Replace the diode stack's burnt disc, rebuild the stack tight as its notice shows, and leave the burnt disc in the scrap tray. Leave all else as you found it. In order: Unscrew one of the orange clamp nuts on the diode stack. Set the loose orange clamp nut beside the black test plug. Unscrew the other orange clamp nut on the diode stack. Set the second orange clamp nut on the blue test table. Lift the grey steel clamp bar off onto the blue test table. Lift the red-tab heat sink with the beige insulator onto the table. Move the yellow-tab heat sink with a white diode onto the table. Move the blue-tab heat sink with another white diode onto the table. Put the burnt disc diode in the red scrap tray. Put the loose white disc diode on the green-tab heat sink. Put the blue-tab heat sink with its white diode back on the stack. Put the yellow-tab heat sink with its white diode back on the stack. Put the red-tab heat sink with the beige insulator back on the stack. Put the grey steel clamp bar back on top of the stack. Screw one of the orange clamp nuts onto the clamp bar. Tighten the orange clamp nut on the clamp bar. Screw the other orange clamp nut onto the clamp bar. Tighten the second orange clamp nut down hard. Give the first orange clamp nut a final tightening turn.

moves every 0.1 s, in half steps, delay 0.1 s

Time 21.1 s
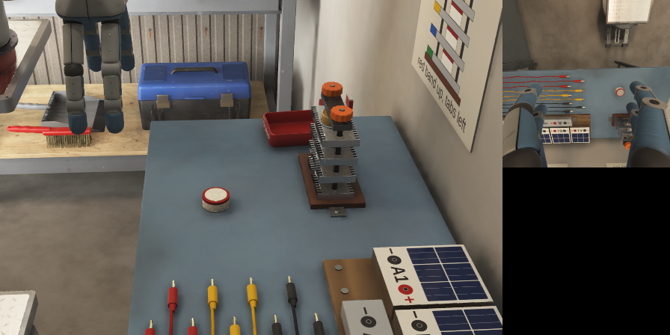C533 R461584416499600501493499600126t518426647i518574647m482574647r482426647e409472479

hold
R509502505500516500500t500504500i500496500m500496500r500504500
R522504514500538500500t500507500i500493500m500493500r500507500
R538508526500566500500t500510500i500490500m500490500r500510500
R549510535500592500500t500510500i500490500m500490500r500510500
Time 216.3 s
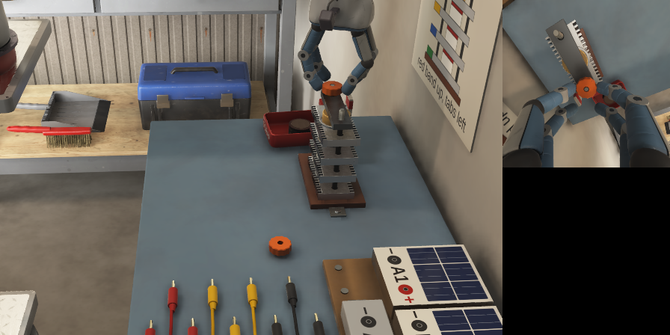C533 R535615488500600500407500536028t518479647i518523647m482520647r482479647e459497499

R504500498500532500500t500509496i500484494m500488495r500512495
R508502494500568500500t500515494i500476490m500480491r500520492
R513500490500602500500t500517493i500474489m500480491r500520491
R511500486500618500500t500518493i500474489m500486494r500514494
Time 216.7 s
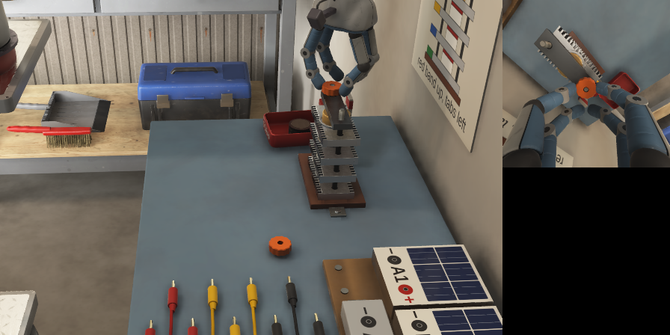C533 R536615487500600500425500566024t518480646i518520646m482506641r482493642e459497499

R510500482502622499500t500518493i500474489m500490496r500510496
R505500482502624499500m500491496r500509496
R502500481500624500500t500517494i500475490m500492496
R496500482500624500500t500516494i500477491m500493497r500507497
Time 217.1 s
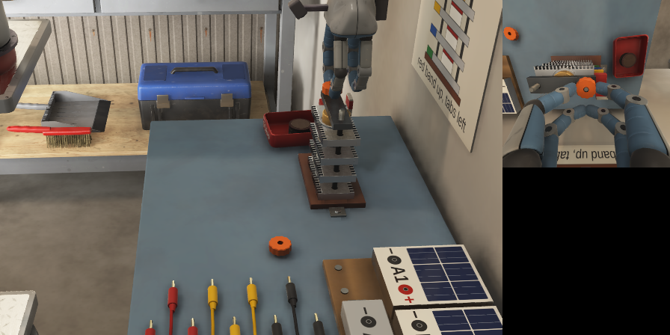C533 R538615484500600500503500600024t518480646i518520646m482505642r482494642e460499497

R493500484502624499500t500515495i500478492m500494498r500506498
R489500485502624499500t500514495i500479492m500495498r500505498
R488500488500622500500i500480492m500496498r500505498
R485500491500622500500t500513496i500482494m500497499r500503499
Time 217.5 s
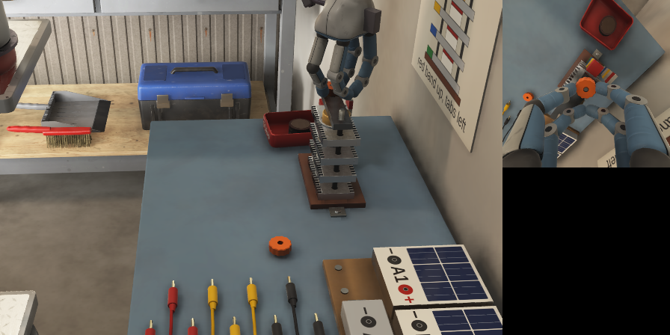C533 R536615481500600500579500561024t518480646i518520647m482505642r482493642e459498496

R482500495502624499500t500512496i500483494m500498499
R482500499502624499500r500502499
R483500501502624499500t500511496i500485494m500499499r500501499
R484500507500624500500i500485495m500499500
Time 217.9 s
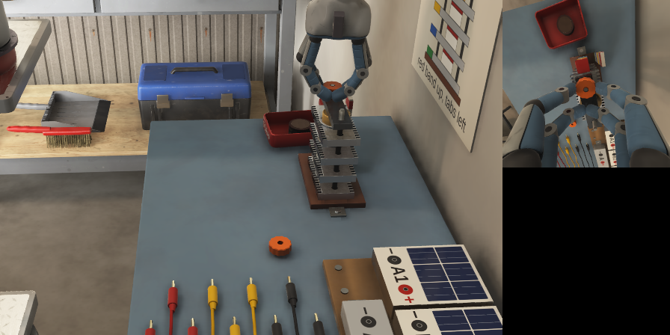C533 R532615480500600500597500478024t518480647i518520647m482506642r482493643e458496495

R485500511500624500500i500486496m500501500r500501500
R489500514500624500500t500512496i500484495m500498499r500502499
R491500515502624499500i500484494
R497500517502624499500
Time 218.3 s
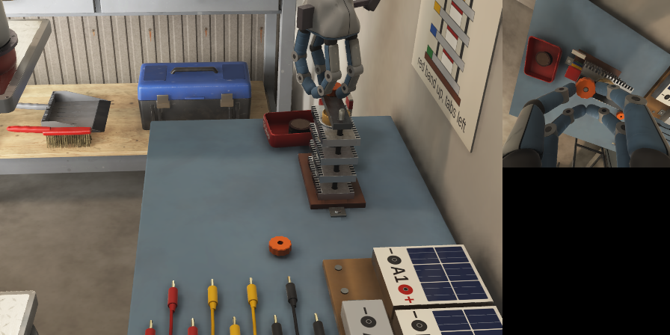C533 R529615482500600500544500410024t518479647i518520647m482507642r482493642e456494496

R499500518500622500500
R504500518500622500500
R508500518500624500500
R511500515502624499500
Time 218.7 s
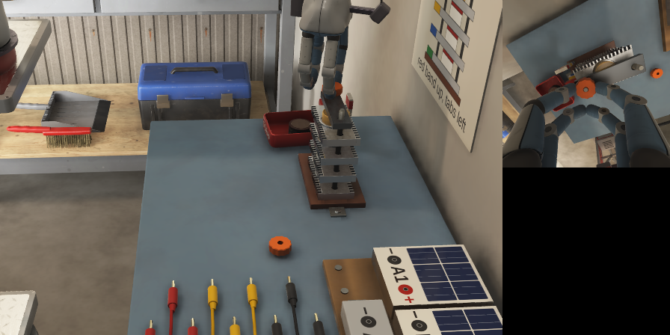C533 R529615486500600500459500409024t518479647i518520647m482506642r482493642e455494498

R515500513502624499500
R517500508500624500500
R518500505500616500500
R512500503500574500500
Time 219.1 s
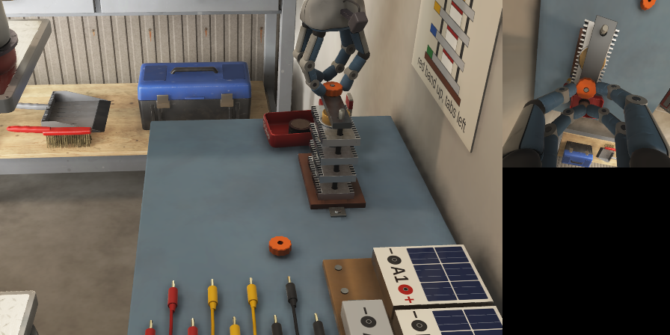C533 R532615488500600500403500474024t518480647i518520647m482506642r482493642e457495499

R504500500500530500500t501510497i499484495m500499500r500501500
R500500500
hold
Rt500507498i499489497m500499500r500501500
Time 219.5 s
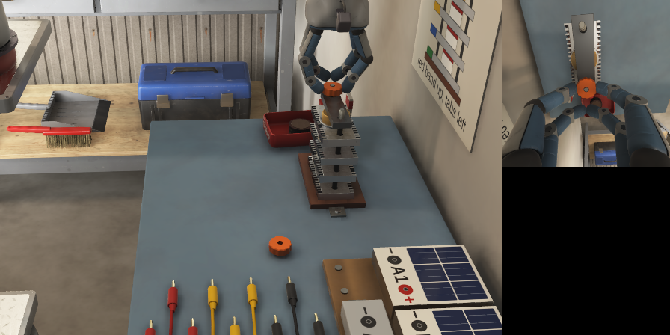C533 R533615489500600500400500497025t519480647i518521647m482507643r482492643e458496500

Rt500503499i500496499m500500499r500500499
Rt499500500i500501500m500501500r500500499
Rt500499500r500499500
Ri500501500
Rt500499499m500502500r500498500
R500498500t500497499i500503499m500504500r500496500
R500480500t500493500i500506500m500511502r500489502
R498464496500496500500t500493500m500516503r500485503
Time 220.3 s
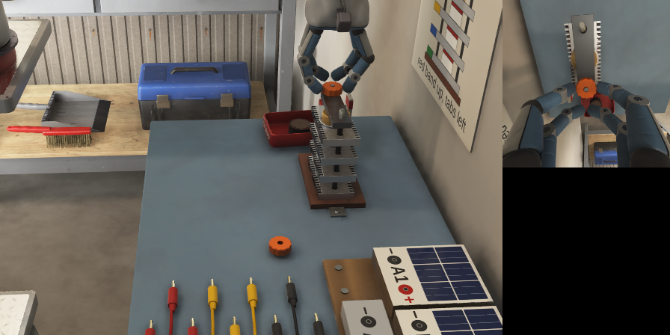C533 R533615488500600500400500497031t518476646i518524647m482510643r482489642e458496500

R494466481500476500500t500496500i500504500m500515503r500486503
R487478462500452500500i500501499r500490502
R479490439500426500500t500501500m500506501
R472496420500406500500m500503501r500497501
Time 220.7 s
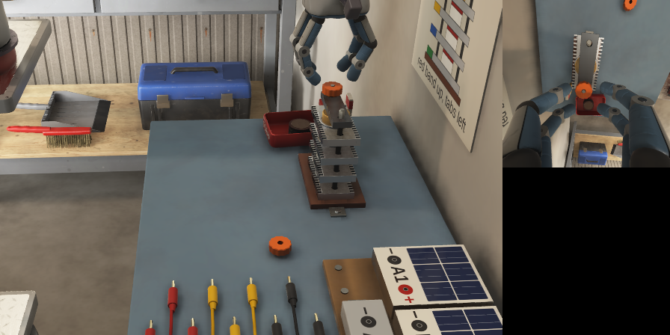C533 R531609483500600500404500473041t518471646i518528647m482525646r482474646e454493498

R469504408500396500500
R468508407498392501500
R467514409498390501500
R468520411498390501500
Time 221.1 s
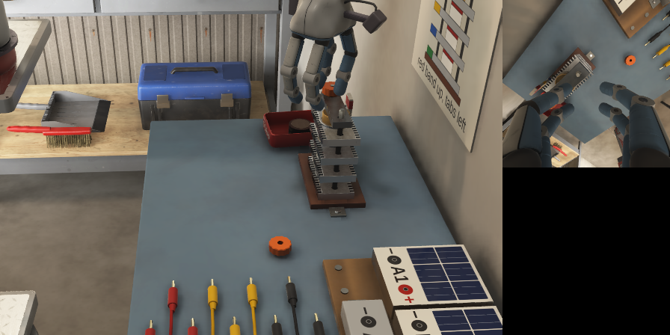C533 R525610464500600500447500415040t518472646i518528646m482528647r482472646e451492490

R468528411500392500500
R469534413500392500500
R471544417498390501500
R472552420497386499500
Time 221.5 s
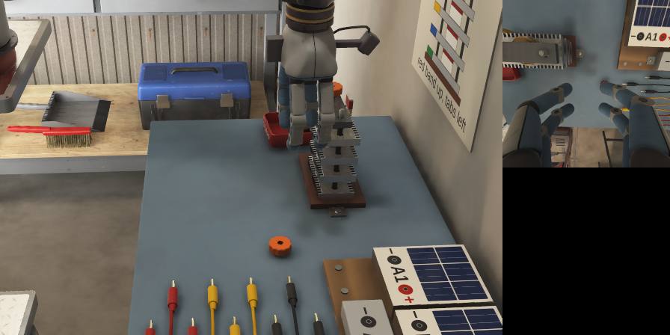C533 R518616446500600501522501403040t518472646i518528646m482528647r482472646e451495479

R476564428497384499500
R479574435500386500500
R485580452498392501500
R488580468498400501500
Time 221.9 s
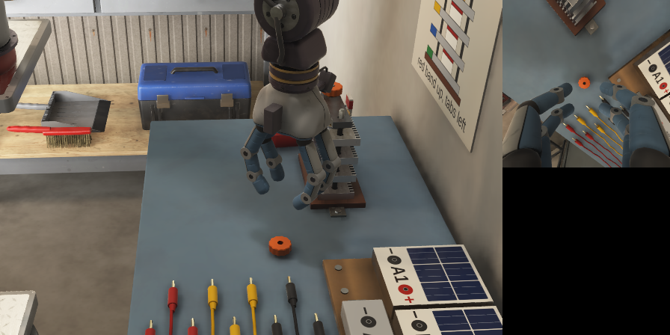C533 R514630432500600501586501450040t518472646i518528646m482528647r482472646e453502469

R493566484498420501500
R498550490500444500500
R498530496499464498500
R499518498499478498500
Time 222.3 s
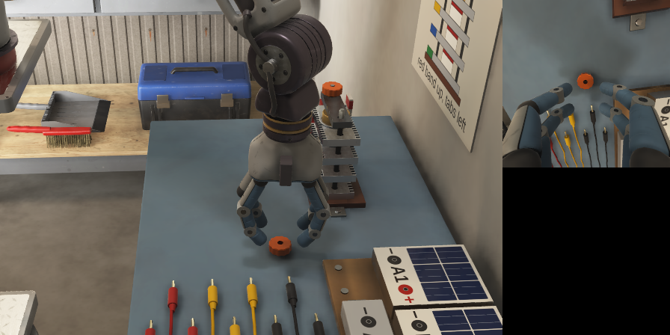C533 R512642428500600500600500499040t518472646i518528646m482528647r482472646e457511464

R500510500500488500500
hold
hold
hold
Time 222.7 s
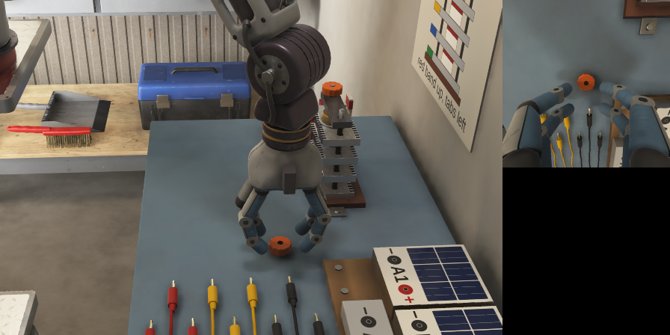C533 R512644428500600500600500507040t518472646i518528646m482528647r482472646e458512463

R501516502
R501532502
R500538500
R500530500
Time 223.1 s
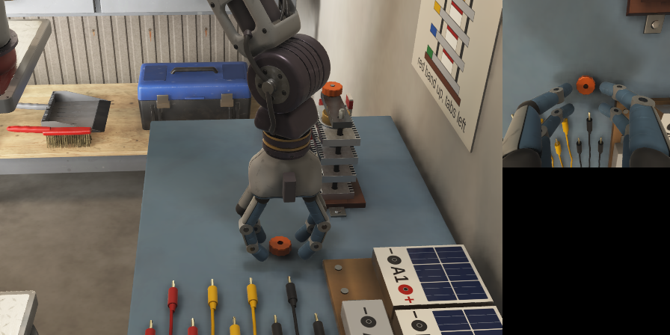C533 R512648428500600500600500507040t518472646i518528646m482528647r482472646e459514462

R500518500
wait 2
Rt500501500i500499500m500498500r500501500
Rt500505500i500496500m500495500r500505500
hold
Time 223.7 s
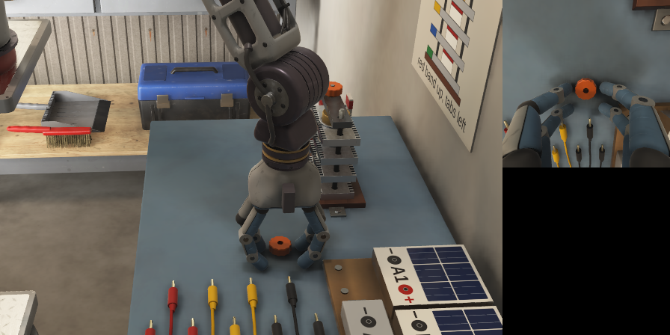C533 R512652428500600500600500507040t518472646i518528646m482527647r482472646e460517461

Rt500505500i500496500m500495500r500505500
Rt500505500i500496500m500495500r500505500
Rt500504500i500496500m500495500r500505500
Rt500505500i500496500m500495500r500505500
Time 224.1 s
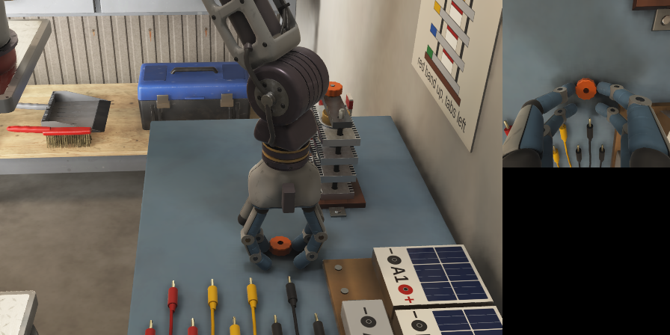C533 R512652428500600500600500507029t518478646i518523646m482522647r482478646e460517461

Rt500499500i500501500m500495500r500505500
Rt500499500m500495500r500505500
Rm500495500r500505500
Rm500495500r500505500
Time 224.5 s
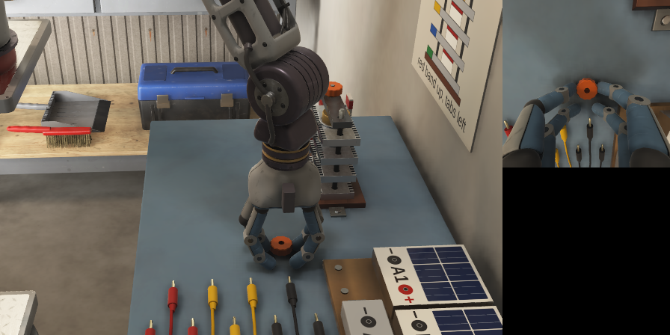C533 R512651428500600500600500507028t518479647i518523646m482516647r482484647e460517461

Rm500495500r500505500
Rm500495500r500505500
Rm500495500r500505500
Rm500495500r500505500
